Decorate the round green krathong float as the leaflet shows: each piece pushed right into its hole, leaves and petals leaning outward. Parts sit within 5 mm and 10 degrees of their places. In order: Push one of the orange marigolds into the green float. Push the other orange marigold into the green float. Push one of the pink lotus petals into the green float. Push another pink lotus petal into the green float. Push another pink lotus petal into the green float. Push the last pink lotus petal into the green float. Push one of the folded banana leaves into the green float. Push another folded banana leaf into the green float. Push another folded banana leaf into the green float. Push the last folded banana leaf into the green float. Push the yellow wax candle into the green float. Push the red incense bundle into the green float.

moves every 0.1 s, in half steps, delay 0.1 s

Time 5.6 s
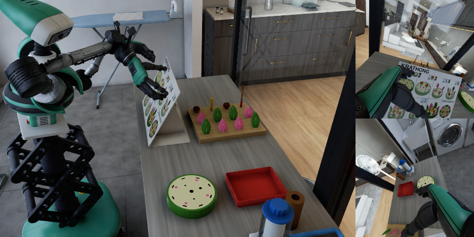C532 R485621507584548524501543410096t515488623i521606624m504606625r487607622l472604602e390590455 L452644619531551420407499464096t515512623i521394624m504394625r487393622l472396602e360686650

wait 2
Ri501500500r500489501l500498501
Ri502500500m501500500r500458494l502476507
Rm502500500r502436467l506446496
Rm502500500r503447447l507438468
Ri501500500r502475452l504460454
Rl502487464
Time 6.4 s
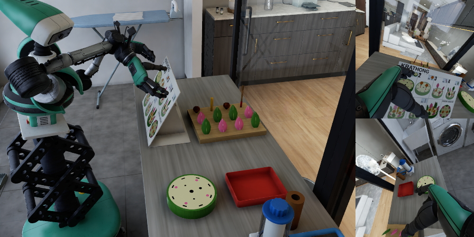C532 R485621507584548524501543410096t515488623i523606624m506606625r490540582l478542588e390590455 L452644619531551420407499464096t515512623i521394624m504394625r487393622l472396602e360686650

hold
Rr500500498
Rl501500498
R501504504504498501500
R500508512509496505500l500500498e500502498
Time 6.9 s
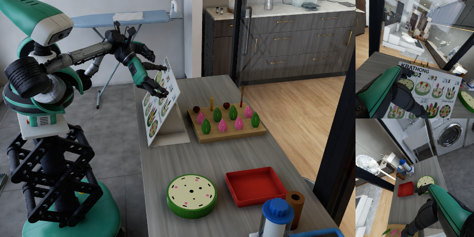C532 R485622507584548524501543410096t515488623i524605624m506606625r490540567l479539563e390591455 L452644619531551420407499464096t515512623i521394624m504394625r487393622l472396602e360686650

R499514520515492506500l500500498e500502498
R501518528522490509500e499504496
R500520536528488510500l500500498e501508496
R498522547532486511500e503512495
R497518555540484512500e503512493
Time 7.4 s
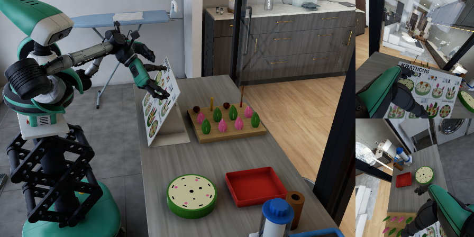C532 R485626515578548540505560420096t515488623i524605624m506606625r490540567l478539560e391592454 L452644619531551420407499464096t515512623i521394624m504394625r487393622l472396602e360686650

R496512563549482514500e503514491
R493502570555482513500e503514491
R494490574561484512500e503516491
R496474576569486511500e504520489
R502456571575490510500e504522489
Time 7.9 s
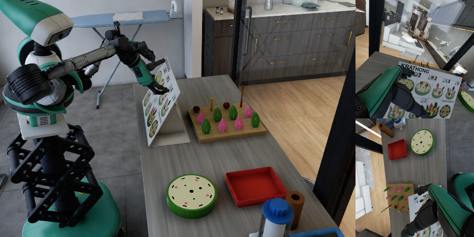C532 R483626535566527570505592460096t515488623i524605624m506606625r490540567l478539559e392596452 L452644619531551420407499464096t515512623i521394624m504394625r487393622l472396602e360686650

R508436561581494509500e506522489
R516420546586500506500e506524487
R527406526590508505500e506526487
R538396500594516505500e508528489
R550392469596522504500e508532489
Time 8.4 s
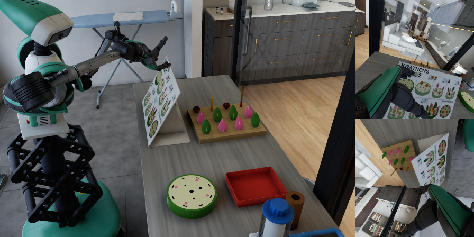C532 R488604547568472568500593538096t515488623i524605624m506606625r490540567l478539559e394601449 L452644619531551420407499464096t515512623i521394624m504394625r487393622l472396602e360686650

R557396440592530505500e508534487
R562408411586538504500e508536487
R559426391582542505500
R558458373575548512500e508540489
R553488370566550521500e509540490
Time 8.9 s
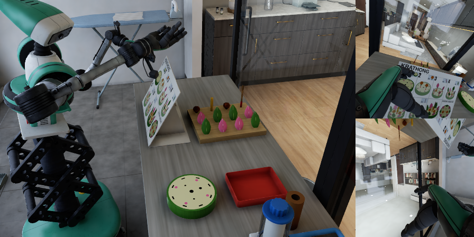C532 R505579523582443504521537590096t515488623i524605624m506606625r490540567l478539559e396611446 L452644619531551420407499464096t515512623i521394624m504394625r487393622l472396602e360686650

R548524374558550531500e513538494
R540558384552550542500e515536495
R528584400545546551500e518532497
R515606420536538559500e520532499
R503616443529530566500e522528500
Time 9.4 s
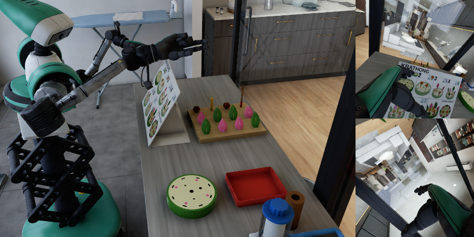C532 R515595490583487446555509583096t515488623i524605624m506606625r490540567l478539559e399620445 L452644619531551420407499464096t515512623i521394624m504394625r487393622l472396602e360686650

R496616462526520569500e529524505
R495610481524510569500e536524508
R496594499523500567500e542522511
R496578513523490563500e547520515
R494564523524484557500e545514517
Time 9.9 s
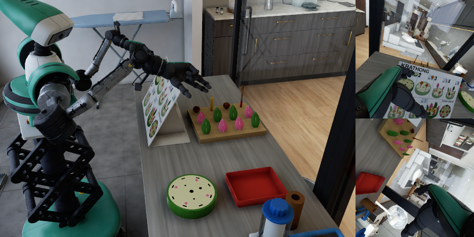C532 R513626483566548442553526581096t515488623i524605624m506606625r490540567l478539559e409626447 L452644619531551420407499464096t515512623i521394624m504394625r487393622l472396602e360686650

R489550532525478551500e544510519
R484536539524474547500
R483522543525472540500
R481512544524470535500
R481506542521470529500
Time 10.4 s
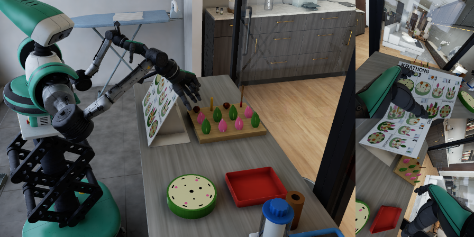C532 R509638494546584471520522595096t515488623i524605624m506606625r490540567l478539559e419628452 L452644619531551420407499464096t515512623i521394624m504394625r487393622l472396602e360686650

R480498538520472523500
R483494533517474519500
R485490529517478515500
R486490525514482514500
R488490516512484510500
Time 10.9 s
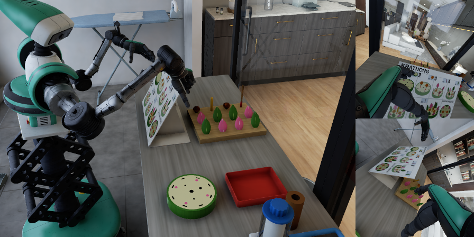C532 R503638505533594496493506600096t515488623i524605624m506606625r490540567l478539559e425629456 L452644619531551420407499464096t515512623i521394624m504394625r487393622l472396602e360686650

R492492511509488507500
R495496507505492503500
R497498505
hold
hold
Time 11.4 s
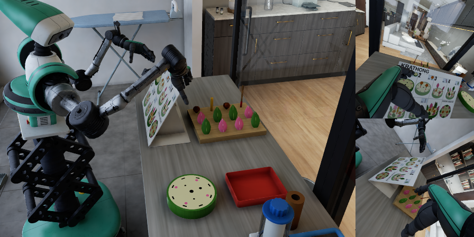C532 R501636507529596504485500599096t515488623i524605624m506606625r490540567l478539559e427629457 L452644619531551420407499464096t515512623i521394624m504394625r487393622l472396602e360686650

hold
R500492498 L498490500e497490505
R498474498e500486502 L498474498e490470512
R496458499502500498500e503478506 L498458498e484450515
R498454498e506476509 L496452501e484442513
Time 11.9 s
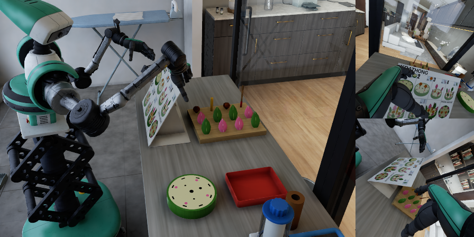C532 R501631507530595505485500599096t515488623i524605624m506606625r490540567l478539559e428626458 L452639618530551420407499464096t515512623i521394624m504394625r487393622l472396602e359680653

R500460498e510478513 L498458500e483444509
R502474500498500502500e511486514 L502474502e481454507
R504492501e512504514 Le485474507
Re508514511 L502502502
R502504502
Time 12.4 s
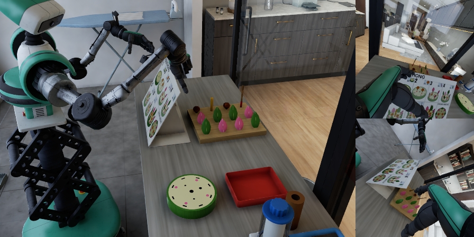C532 R501625507529596504485500599096t515488623i524605624m506606625r490540567l478539559e430624461 L452633619530551420407499464096t515512623i521394624m504394625r487393622l472396602e355670654

R500498500 L500498500
hold
hold
B499497505
B497492514
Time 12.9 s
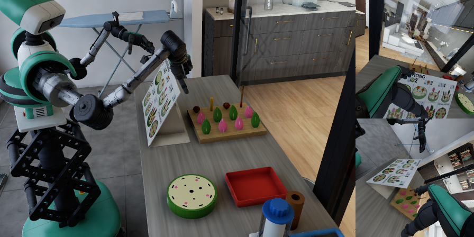C532 R502625508529596504484500599096t515488623i524605624m506606625r490540567l478539559e431625461 L452633619531551420407499463096t515512623i521394624m504394625r487393622l472396602e355670654

B496487525
B494481536
B492476546
B491471554
B491467562
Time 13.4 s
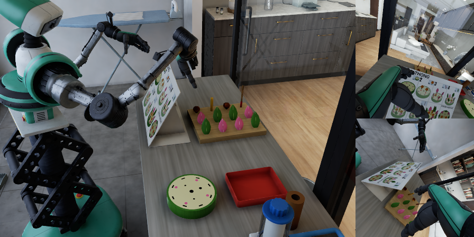C532 R510625520528596508470500595096t515488623i524605624m506606625r490540567l478539559e447625464 L444633623542551425413499450096t515512623i521394624m504394625r487393622l472396602e343670643

B490464569
B489461573
B489459576
B489458578
B489458578
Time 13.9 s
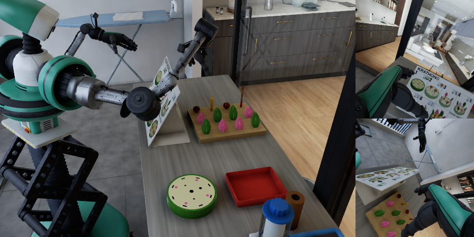C532 R520625547525596516445500583096t515488623i524605624m506606625r490540567l478539559e475625475 L429632627561551440431499428096t515512623i521394624m504394625r487393622l472396602e326670619

B489459577
B489461573
B489464568
B490467562
B492471554
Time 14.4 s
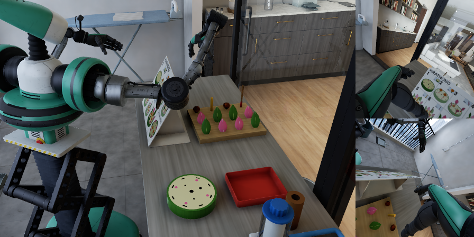C532 R523625574519596522424500566096t515488623i524605624m506606625r490540567l478539559e498625493 L413632626575551459452499412096t515512623i521394624m504394625r487393622l472396602e316670591

B493476545
B494481536
B496487526
B498493514
hold
